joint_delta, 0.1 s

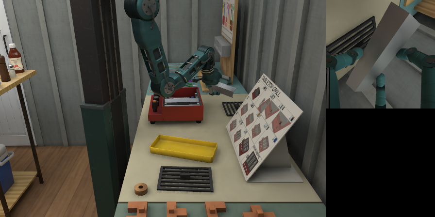R joints -51 9 113 4 -108 -5, 357 381 147, 41 70 -59, 34 48 81, 64, tips 0 -45 152, 35 20 151, -31 18 152. Torso joints 792. Base. Camera 473 -1065 627, -27 88 -39, 96 28 -3

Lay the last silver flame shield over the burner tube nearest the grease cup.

R483500507519498585485t499516497i501491499m508488496 B500500500
